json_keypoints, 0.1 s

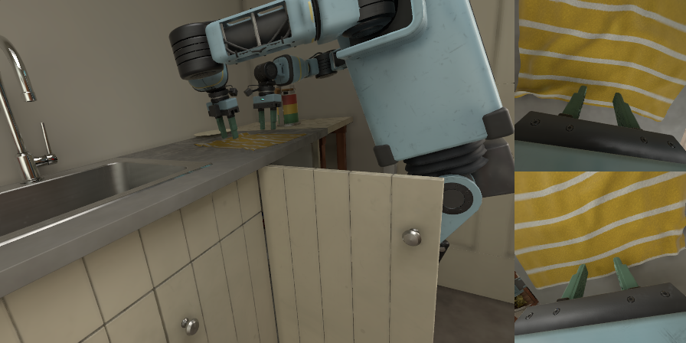R 484 -82 947, 1 11 -99, 98 -18 -1, 48. L 521 115 950, -2 -14 -99, -98 18 -1, 49. Base. Camera -94 836 1064, 56 -78 -26, -83 -55 -12
{"right": {"points": [482.1, -94.9, 1066.3, 450.4, -75.8, 947.1, 517.2, -88.4, 946.8]}, "left": {"points": [523.7, 132.3, 1068.8, 487.3, 121.4, 949.9, 555.0, 108.9, 950.2]}, "base": [0.0, 0.0, 0.000]}

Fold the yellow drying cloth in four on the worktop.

{"right": {"points": [483.2, -92.9, 1054.2, 451.0, -74.5, 935.2, 517.9, -86.5, 934.6]}, "left": {"points": [524.6, 132.1, 1057.3, 487.9, 121.8, 938.4, 555.7, 109.9, 938.5]}, "base": [-0.1, 0.0, 0.000]}
